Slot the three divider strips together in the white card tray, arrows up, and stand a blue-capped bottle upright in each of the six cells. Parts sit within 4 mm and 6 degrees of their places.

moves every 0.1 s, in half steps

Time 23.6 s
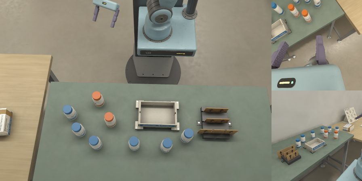C567 R451722425466558426409498540072e541656472

R500500500500500500460
R507502495500498500460
R516506485502494500460
R534512470504484499460
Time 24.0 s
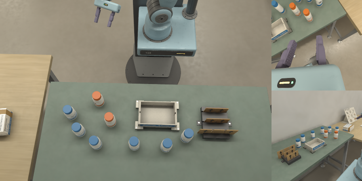C567 R454723423469558425407498537042e541656472

R554518455506476499500
R570524442508470499500
R579528435508466499500
R580528432510464496500
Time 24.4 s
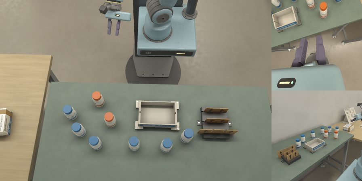C567 R469728410487563424401497515022e543657473

R579526435510462496500
R577526437508464499500
R577526437508466499500
R579526435508468501500
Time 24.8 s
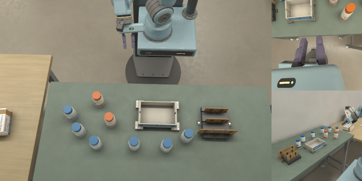C567 R484734398505568427400498492022e540656473

R580528432508468501500
R582528432508468501500
R580528432506466501500
R579528435506466501500
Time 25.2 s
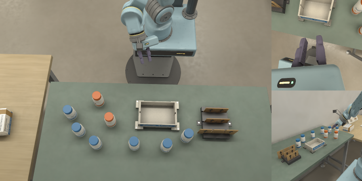C567 R504741382523573435407498464022e532655469

R579526435509466503500
R580526432507464503500
R580528432504464501500
R580528432502464500500
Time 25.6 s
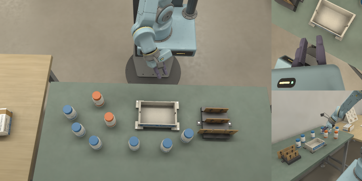C567 R522747367538576447419499441022e518656458

R580526432500464498500e425520421
R580526432500464498500
R578526433500464500500
R579526435500466500500
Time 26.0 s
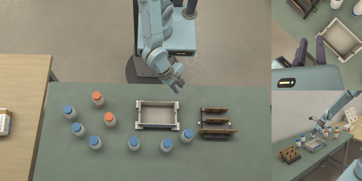C567 R540752353551576459438499421022e504661439

R580528432500464498500
R576528433500466498500
R578528433500466500500
R579528435500464500500
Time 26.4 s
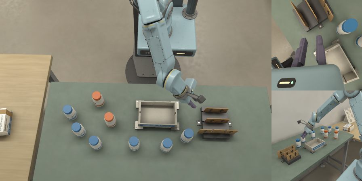C567 R557759339560576475461500408022e503671417

R579528435500464500500
R573528438500464500500
R568526444500464500500e523570417
R559530450500470498500e525570427
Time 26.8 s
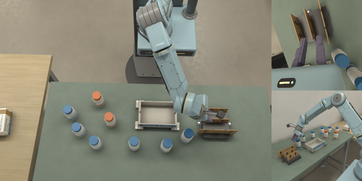C567 R573765326565576492488500401022e509686397

R552534455498478498500e531564438
R539534467498488500500
R520530483500496500500
R505520495
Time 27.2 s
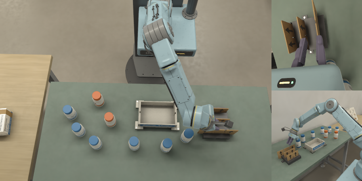C567 R580772320565576497496500400022e515696387

R502508498
hold
hold
R498502500
R500520498
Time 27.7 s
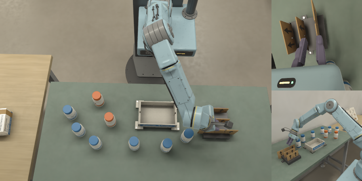C567 R580772320565576497496500400022e515697387

R500540498
R502546498
R500538500
R501530504
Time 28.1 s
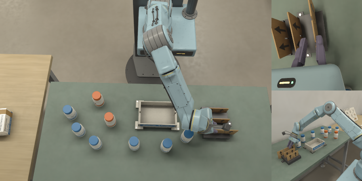C567 R580780320565576497496500400022e514702384

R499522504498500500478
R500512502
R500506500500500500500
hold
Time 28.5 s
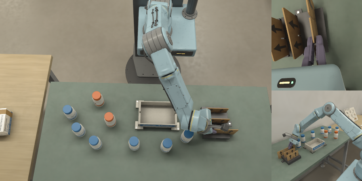C567 R580784320565576497496499400003e514703383

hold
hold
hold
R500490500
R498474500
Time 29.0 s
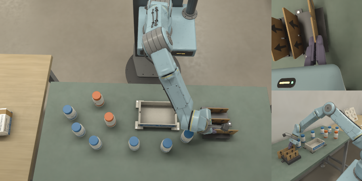C567 R580783320565576497496500400002e514703383

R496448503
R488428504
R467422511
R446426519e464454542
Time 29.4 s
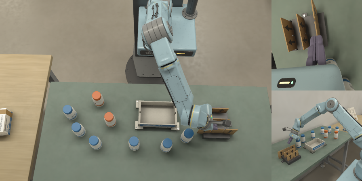C567 R577770321565576497496499400000e513694389

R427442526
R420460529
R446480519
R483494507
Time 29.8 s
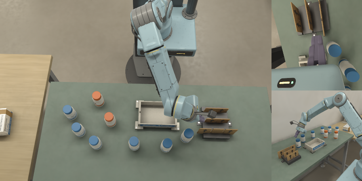C567 R562760327565576496495499400000e504687398

R502502500
hold
R500500500500500500522
R508504497
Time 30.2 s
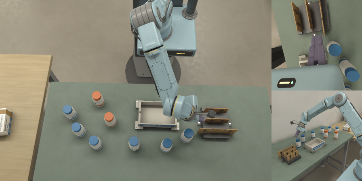C567 R562760326565576497496499400000e504687398

R517510493
R536520486500500502500
R555530477501500504500
R565540473501500504500
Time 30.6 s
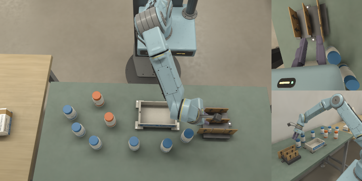C567 R568763324565576497496500400022e509690393

R565548473501500504500
R545542481
R523530490
R506518497
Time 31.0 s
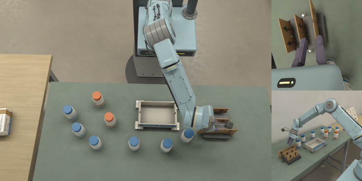C567 R579773320563578497496500400022e516697387

hold
hold
hold
R500514500
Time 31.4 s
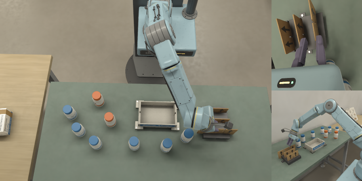C567 R580774320563578497496500400022e516697387

R500530502
R500538502
R500534502
R500530502
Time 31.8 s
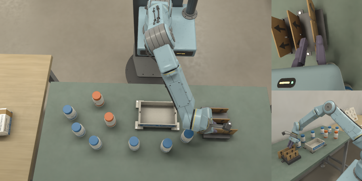C567 R580781320563578497496500400022e516701384

R500522502500500500478
R498512502
R498506502
hold
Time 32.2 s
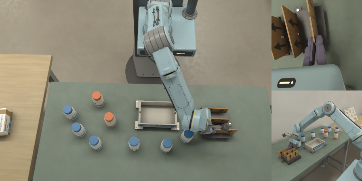C567 R580784320563578497496500400003e515702384

hold
hold
hold
R502488500
R500470500
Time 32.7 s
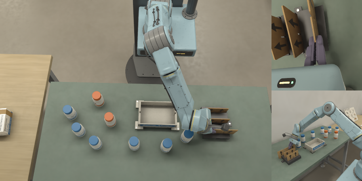C567 R580783320563578497496500400002e516702384

R494442501e495470521
R483422505e489458530
R456422515e476452540
R431438525e459452545
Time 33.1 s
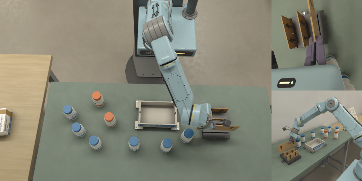C567 R575769322563578497496500400002e513693390

R410466533e446462543
R402488534e442472540
R400498536e441480538
R399500537e442482540
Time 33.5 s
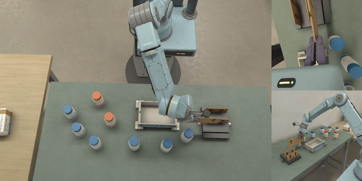C567 R554764329563578497496500400002e500686399

R399500537
R397500537
R395502537
R399502537
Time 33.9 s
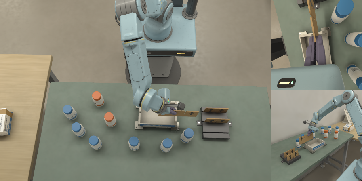C567 R534764336563578497496500400002e489683408

R406510533
R420518529e455506523
R446526519
R477526508
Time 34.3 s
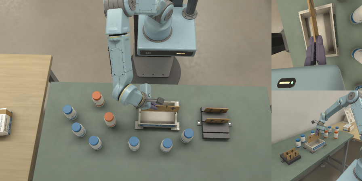C567 R514767343563577497496500400002e480684413

R496516501
hold
hold
hold
R498508500
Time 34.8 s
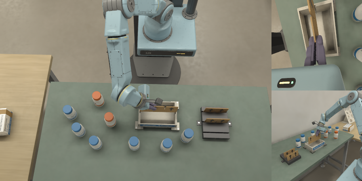C567 R514769343563578497496500400002e479684412

R498514500498502500500
R498516500
R500516502
R500518500
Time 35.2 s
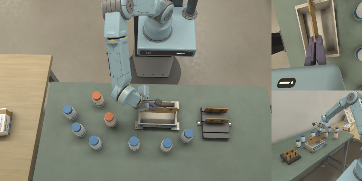C567 R513773343563578496495499400002e478686412

R500522500
R500528500
R500534500
R500536500
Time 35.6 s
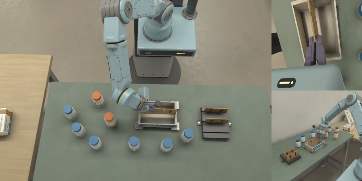C567 R513779343563578496495499400002e477689409

R500532500
R500524500
R500516500
R500508500
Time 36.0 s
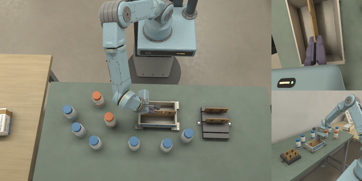C567 R513784343563578496495499400002e476692407

hold
hold
R500500500500500500510
hold
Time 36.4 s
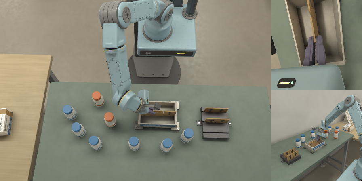C567 R513785343563578496495499400009e476692407

hold
hold
R500494498
R499482494
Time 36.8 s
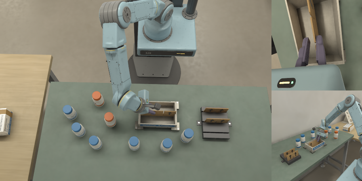C567 R513784343563578496495499400016e476692407

R501462494
R506436497
R528436500500500498500
R567462501501500494500e521482507
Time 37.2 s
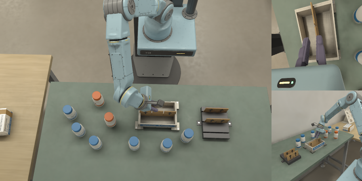C567 R518772342564577496495499400016e480686410

R595484501500498490506
R604494502500498488500
R604496504500500488500
R604498504500500488500
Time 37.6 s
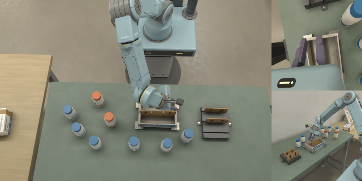C567 R540771343570571497496500400022e485685408

R606498503498500488500
R606498501498500488500
R606498501500500488500e522514472
R604498504500500488500e522518470
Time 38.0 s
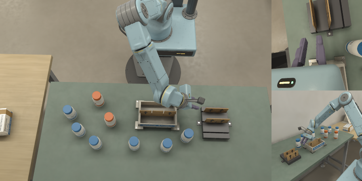C567 R564770344576565497496500400022e491687402

R598500503498500488500e522520470
R594502503498500488500e523524468
R569508501501500492500e518524471
R538514500
